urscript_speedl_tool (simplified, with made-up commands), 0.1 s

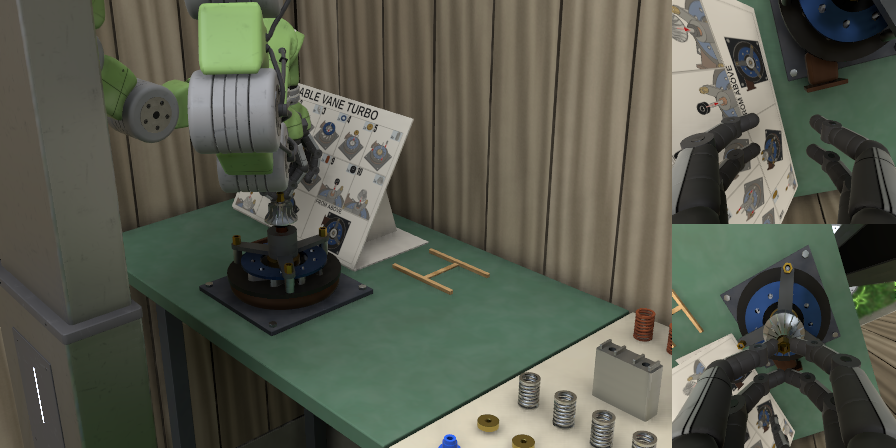R -118 582 1506, 0 100 0, -97 0 -25, 7, tips 18 -11 146, 18 12 146, -18 5 144, -18 -5 143. L -112 629 1693, 0 100 0, -91 0 -41, 53, tips 18 34 147, 18 -34 147, -18 -34 146, -18 34 147. Base. Camera 773, -1 40 92, 100 3 0

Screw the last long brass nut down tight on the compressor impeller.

right: speedl(in_tool([0.003, -0.034, 0.002, 0.00, 0.01, 2.19]), a=5)
right: rq_move(255)
right: set_thumb([0.000, 0.000, 0.000])
right: set_index([0.000, 0.000, 0.000])
right: set_middle([0.000, 0.000, 0.000])
right: set_ring([0.000, 0.000, 0.000])
left: speedl(in_tool([0.000, 0.000, 0.000, 0.00, 0.00, 0.00]), a=5)
left: rq_move(148)
left: set_thumb([0.000, 0.000, 0.000])
left: set_index([0.000, 0.000, 0.000])
left: set_middle([0.000, 0.000, 0.000])
left: set_ring([0.000, 0.000, 0.000])
set_base([0.000, 0.000, 0.00])
